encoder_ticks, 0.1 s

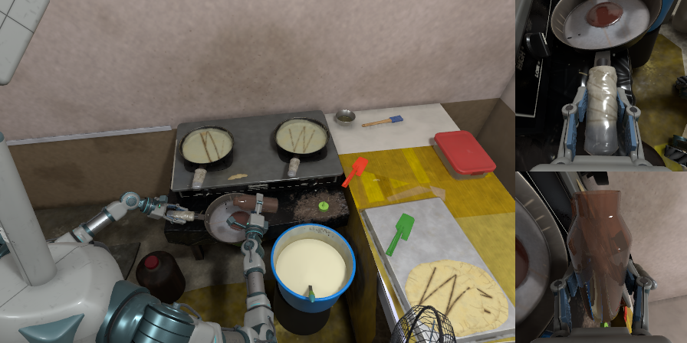R joints 34 24 -37 84 -76 -10 -144, 683 -139 110, 94 34 -5, 16 -30 94, 59. L joints 27 29 -21 94 68 -56 115, 555 144 37, 38 -68 -63, -92 -34 -20, 39. Torso joints 149. Base. Camera 3 -507 1133, 60 31 -74, 40 -91 -6
2431,2326,1627,3000,1182,1930,415,59,2358,2376,1806,3115,2821,1409,3351,39,149,0,0,2048

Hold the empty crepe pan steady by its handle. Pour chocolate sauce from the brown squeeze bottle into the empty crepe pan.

2431,2326,1626,3001,1182,1929,414,50,2358,2376,1806,3116,2822,1410,3350,29,150,0,0,2048
